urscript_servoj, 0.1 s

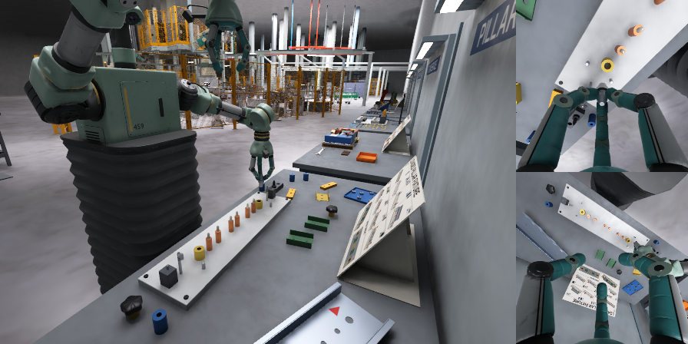R joints 126 4 -77 81 -108 138 124, 379 47 540, 0 0 -100, 0 100 0, 57, tips 0 -36 146, 32 18 146, -32 18 146. L joints 50 59 -55 130 -151 128 -94, 364 286 147, 0 0 -100, -38 -93 0, 10, tips 0 14 146, 12 -7 146, -10 -5 146. Torso joints 450. Base. Camera 801 -543 492, -45 83 -33, 88 48 1
servoj([2.1998, 0.0687, -1.3519, 1.4093, -1.8790, 2.4081, 2.1659]) # right
rq_move(154) # right
set_thumb([0.000, -0.036, 0.146]) # right
set_index([0.032, 0.018, 0.146]) # right
set_middle([-0.032, 0.018, 0.146]) # right
servoj([0.8793, 1.0289, -0.9615, 2.2750, -2.6311, 2.2279, -1.6382]) # left
rq_move(237) # left
set_thumb([0.000, 0.014, 0.146]) # left
set_index([0.012, -0.007, 0.146]) # left
set_middle([-0.010, -0.005, 0.146]) # left
set_torso([0.450])
set_base([0.000, 0.000, 0.0000])

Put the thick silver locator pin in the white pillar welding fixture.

servoj([2.2010, 0.0656, -1.3514, 1.4068, -1.8789, 2.4086, 2.1660]) # right
rq_move(153) # right
servoj([0.8888, 0.9632, -1.0757, 2.2513, -2.6619, 2.1490, -1.6768]) # left
rq_move(255) # left
set_thumb([0.000, 0.002, 0.140]) # left
set_index([-0.004, 0.004, 0.136]) # left
set_middle([0.005, 0.002, 0.137]) # left
set_base([0.000, 0.000, 0.0003])
